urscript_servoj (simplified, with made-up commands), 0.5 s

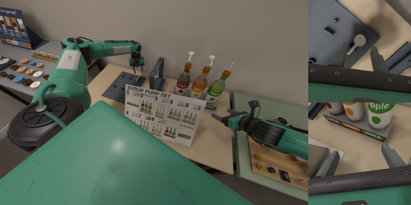R joints 91 47 -119 119 -154 24 -117, 567 -84 171, 49 61 -63, 78 -63 0, 90. L joints 79 58 -100 62 94 -70 44, 647 577 89, 0 -1 -100, 65 -76 1, 48. Torso joints 628. Base. Head 35 54. Camera 115 43 689, 47 33 -82, 57 -82 0
right: servoj([1.5957, 0.8117, -2.0849, 2.0743, -2.6854, 0.4258, -2.0387])
right: rq_move(47)
left: servoj([1.3833, 1.0164, -1.7459, 1.0828, 1.6486, -1.2203, 0.7734])
left: rq_move(143)
set_torso([0.628])
set_base([0.000, 0.000, 0.0000])
set_head([0.6124, 0.9497])

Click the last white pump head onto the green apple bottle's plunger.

left: servoj([1.3239, 0.9839, -1.7360, 1.0306, 1.6531, -1.1739, 0.7537])
set_base([0.000, 0.000, 0.0002])
